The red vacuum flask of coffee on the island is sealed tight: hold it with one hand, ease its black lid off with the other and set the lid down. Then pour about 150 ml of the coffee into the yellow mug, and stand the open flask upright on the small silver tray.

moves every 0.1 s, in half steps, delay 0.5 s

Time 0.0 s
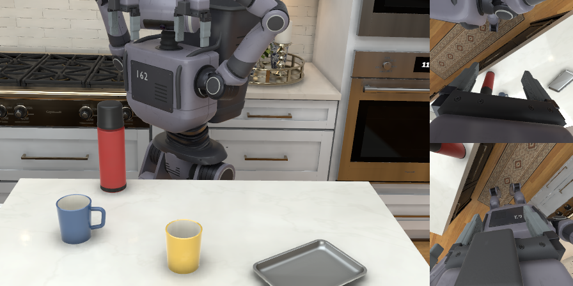C523 R430582658500600500425500567094e404554720 L487580629500600500574500433094e547560644

hold
R500500498498504500500 L498504496500496504500
R500502496498510500500 L494510490500492508500e512512486
R498502492494522498500 L490522480502484518500e522526468
R498504488490534496500 L484536468506472528500e538540464
R496504484486548494500e490496518 L478548456512462538500
R494506480482560494500e478500512 L472554448518456544500
R494506476480568490500e466504508 L470558444524454546500
R492506474480572488500e466506506 L470560442530454546500
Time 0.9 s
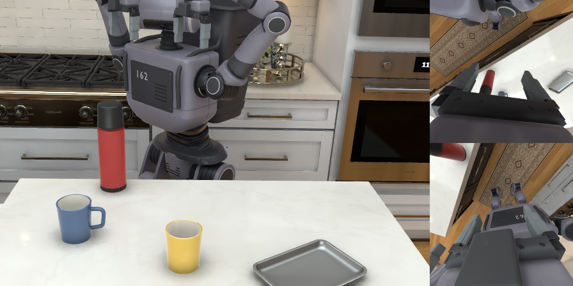C523 R430582657500600497431502573094e404553721 L485582627493600500578506438094e550563640

R492506474480572486500e466508504 L470560442536454544500
R494506474478572484500e468510504 L470560444542456540500e536598460
R494506476480570482500e478504510 L470558446546458536500e526596466
R492506478482566480500e484504510 L470554450548462532500e518588474
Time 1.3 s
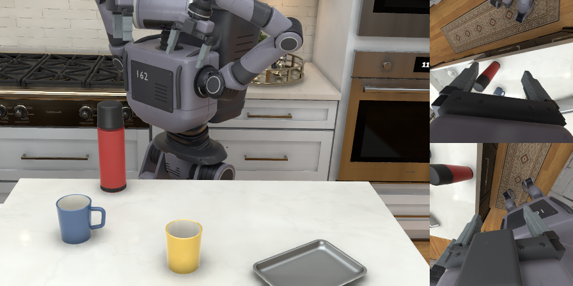C523 R429584653502599484468515593094e399553723 L480594616462592506587537467094e561576632

R492506478482564480500e488502510 L470556452550464528500e514554492
R490506476480566478500e486502508 L468560448558464526500e510526504
R490506476478568474500e488502508 L466564446564464526500
R492506474478570472500e492502508 L464568446568464524500
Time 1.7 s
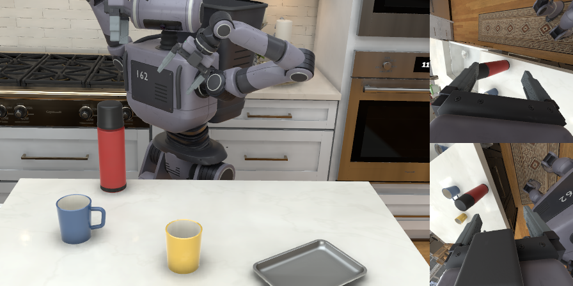C523 R428585648500595469521531593094e393555725 L473607604434573514575566511094e569597623

R492506474480568470500e496500506 L460570448572466522500
R492506474480566468500e496498504 L454570454574468520500
R490506476480562470500e492502500 L450568462572472520500
R490504480482552474500e496502500 L450560476566476518500
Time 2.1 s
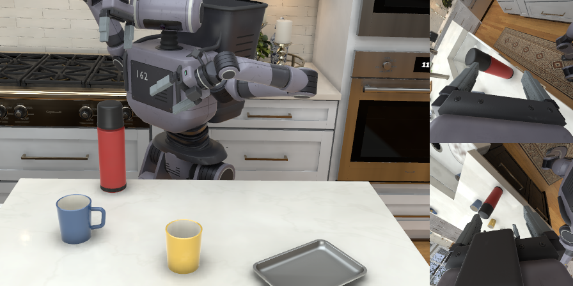C523 R426586643497589455567535565094e391555727 L465620594416550521552564557094e571606621

R494504486486540478500 L454548488554482514500
R496502492490526484500 L468530496536488510500
R498502494494514492500 L482516500520494506500
R498500498498506496500 L492506502510498502500
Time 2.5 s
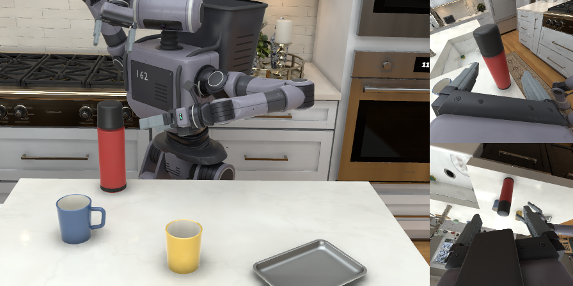C523 R424588637492583444595523520094e390555727 L455634584405524520527528592094e567615614

R500500500
L500500500
hold
L498500502
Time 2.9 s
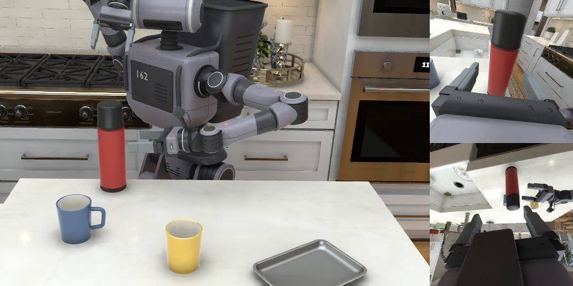C523 R423588635489579440599512498094e390555728 L448642583402511516517501599094e563622610

L492504506
L480510510
L466518512
L454522512
L448526510
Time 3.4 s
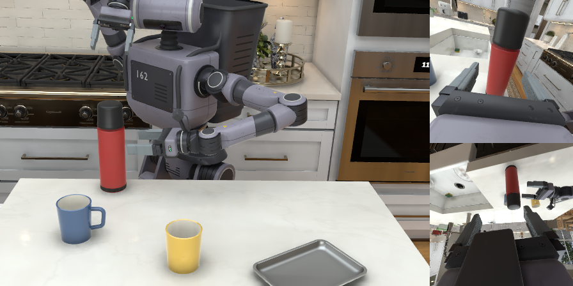C523 R423588635489579440599511497094e390555728 L447642583402510516516500599094e563623610

L446528508
L448526508
L456522506
L464518504
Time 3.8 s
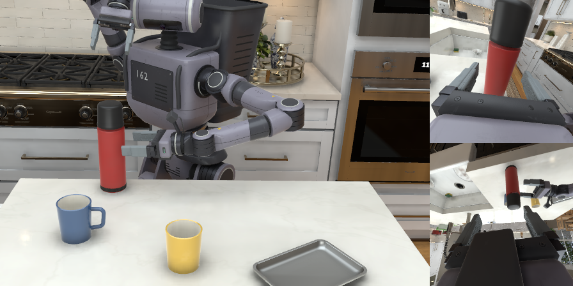C523 R423588635489579440599511497094e390555728 L441646585402511517517500599094e559628607

L474514504
L482510502
L490504502
hold
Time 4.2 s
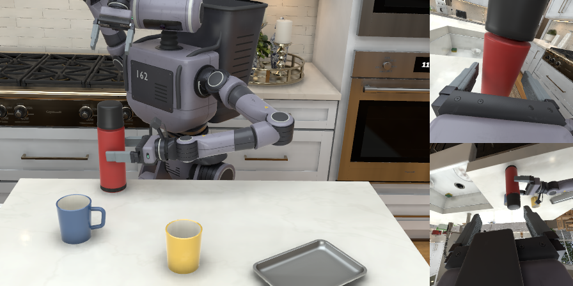C523 R423588635489579440599511497094e390555728 L430651587402511517517500599094e551637602

L500500500
L502500500500500500460
L500500500500500500460
L500500500500500500460
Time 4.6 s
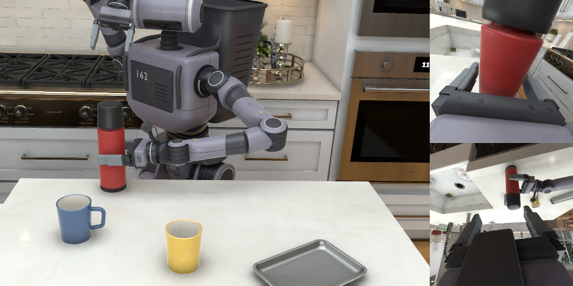C523 R423588635489579440599511497094e390555728 L425653588402511517517500599094e548640601

hold
L500500500500500500460
L500502502500500500490
L500502500500500500490
L500502500502500500490
hold
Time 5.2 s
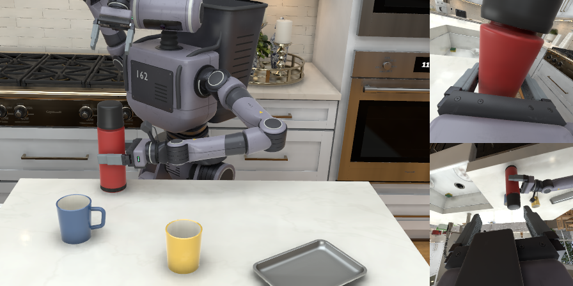C523 R423588635489579440599511497094e390555728 L425653588402511516517500599077e548640601

hold
hold
hold
R498502496498506496500 L498496500
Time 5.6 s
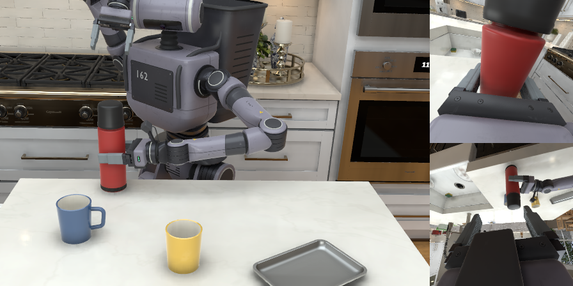C523 R423588635489579440599511497094e390555728 L425653588402511516517500599077e548640601

R496502490496514490500 L498488498500500500500
R494504484494524478500 L496476496498500500500
R492504478492536468500 L494462494492500502500
R488508472488548456500 L492456492484500500500
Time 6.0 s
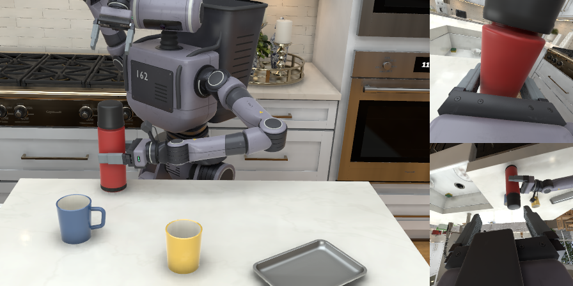C523 R423588635489579440599511497094e390555728 L425653588402511516517500599077e548640601

R486510466486558448500 L492454488476502500500
R486512464486560444500 L488452484470502500500
R486510462486560442500 L484454480466502498500
R486510462488560440500 L480458476466502498500
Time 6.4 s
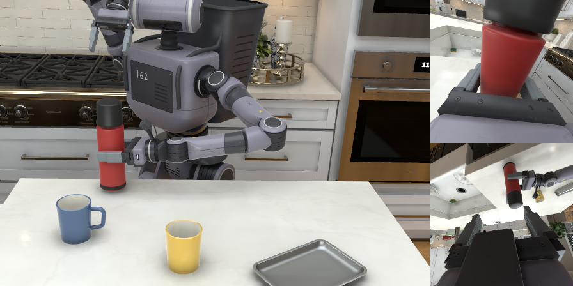C523 R421589631491578438598496479094e391555727 L424650587402512516517502599077e547638600

R486512462488560438500 L478462474466502500500
R488514462488560438500 L478470472464504500500
R488514462490558438500e508504484 L476474468464502498500
R490514464490556436500e504506480 L476480468466502498500
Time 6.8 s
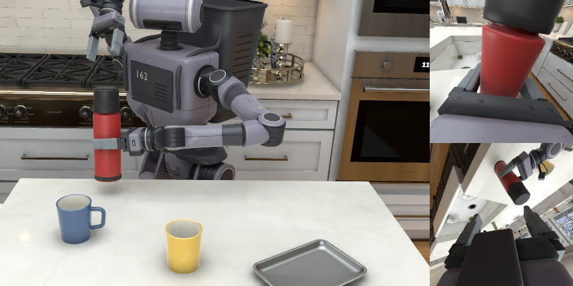C523 R418591623494575434570456444094e392555726 L422641584402516515518523596077e544634598

R492516464490556436500e508504480 L474484468466502498500
R494518464492556436500e516502480 L474490466466502498500
R496518466492552436500 L476492468468502498500
R498518472494544444500 L480496474474502500500
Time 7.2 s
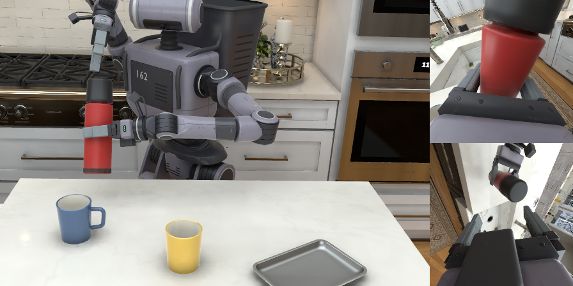C523 R415594615498571429514430430094e394555722 L417635577403521512521547586077e538632594

R500516478496536454500 L484494480478500500500
R502510486496526468500 L490496486486500500500
R502506492498514480500 L496496492492500500500
R502502498500506492500 L498498498496500500500
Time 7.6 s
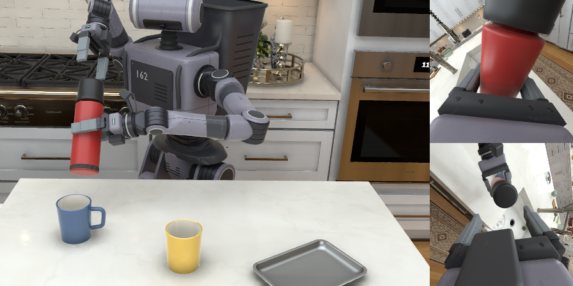C523 R414598607501566425453434441094e397556718 L411633570404526508524566571077e530631592

R500500500500502498500
L502496500498500500500
hold
hold
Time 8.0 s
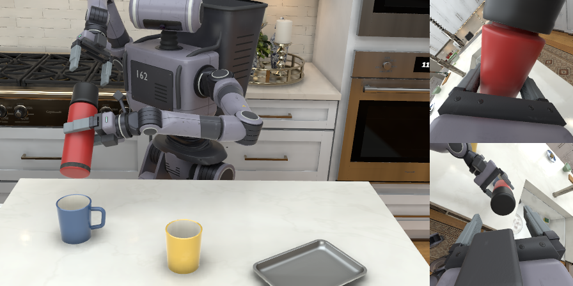C523 R414601603503564423427449455094e399556716 L408633566404527506524574563077e527632591

L500496502
hold
R500498504
hold
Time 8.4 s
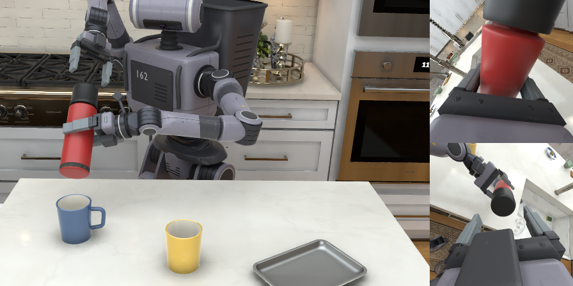C523 R414601603503564423426449456094e400556715 L408633566404527505525574562077e527631591

hold
hold
R500504494500502498500
R498510488500504496500
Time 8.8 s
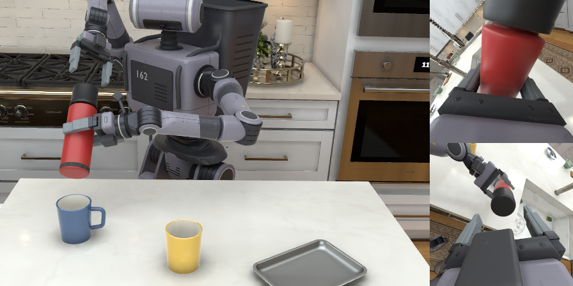C523 R414601603503564423426449455094e400556716 L408633566404527505525574562077e527631591

R496520476500506494500
R494528468500508492500
R496532460500510488500
R498534456498510488500
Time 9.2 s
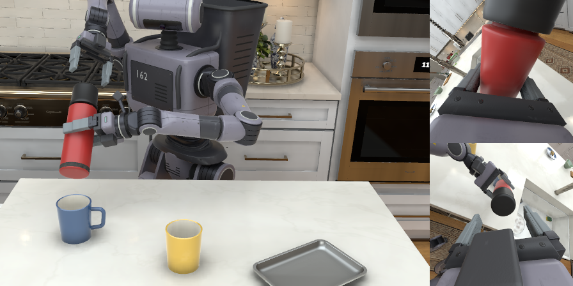C523 R414601603503564423426450456094e400557715 L408633566404527505525574562077e527631591

R500534458498508490500
R500532464500506494500
R500524470
R502518478
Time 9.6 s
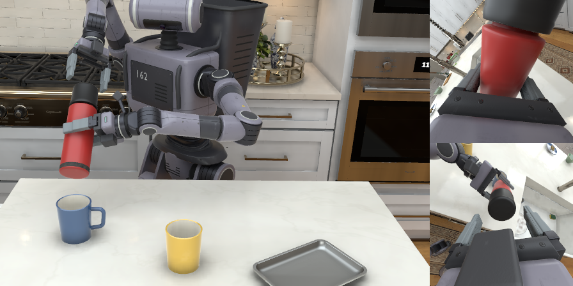C523 R413607596502564423420455460094e401560708 L408633566404527505525574562077e527631591

R502512486
R500506494
R500500498
hold
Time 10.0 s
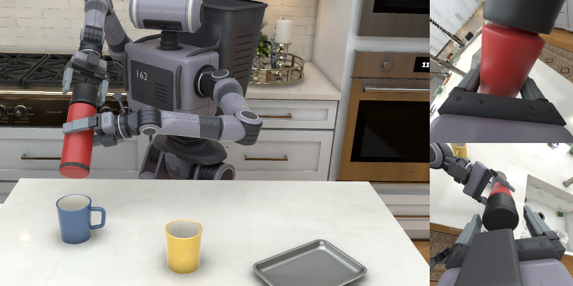C523 R413613587502564423416459464094e402566700 L408633566404527505525574562077e527631591

hold
R500500502500500500460
R500500502500500500460
R500500500500500500460
